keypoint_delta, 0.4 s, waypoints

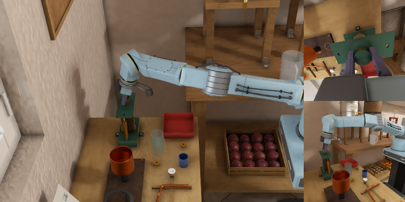R -174 1020 1284, -27 96 1, 6 0 100, 34. Camera 1224, -4 62 78, 100 6 0

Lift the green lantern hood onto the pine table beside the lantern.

R550490500502500533498499465
